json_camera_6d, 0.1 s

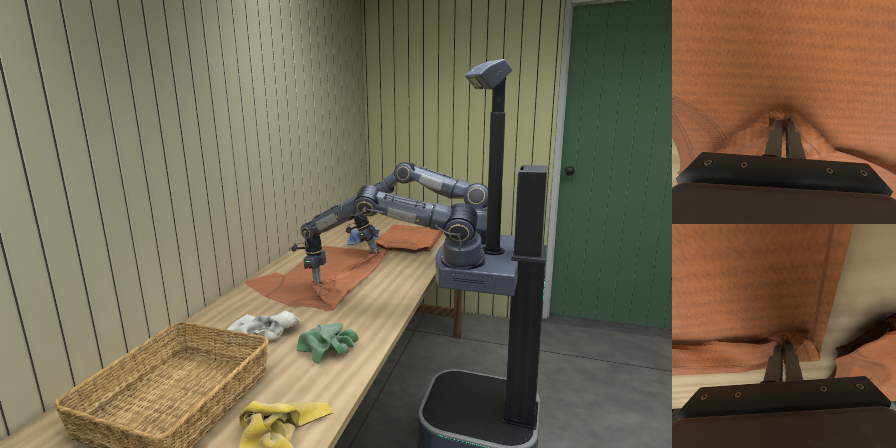R 190 132 2354, 43 90 8, 40 -27 87, 4. L -78 238 2024, 10 96 26, 41 -28 87, 5. Base. Camera 1612, -5 -96 -28
{"right": {"position": [0.190, 0.132, 2.354], "rotation": [-0.808, 0.341, 0.480, 0.405, -0.271, 0.873], "gripper": 0.004}, "left": {"position": [-0.078, 0.238, 2.024], "rotation": [-0.908, -0.021, 0.420, 0.408, -0.278, 0.869], "gripper": 0.005}, "base": [0.000, 0.000, 0.000]}

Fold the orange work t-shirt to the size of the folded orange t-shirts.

{"right": {"position": [0.197, 0.133, 2.351], "rotation": [-0.808, 0.342, 0.480, 0.404, -0.272, 0.874], "gripper": 0.001}, "left": {"position": [-0.071, 0.239, 2.021], "rotation": [-0.908, -0.020, 0.420, 0.408, -0.278, 0.870], "gripper": 0.007}, "base": [0.006, 0.000, 0.000]}
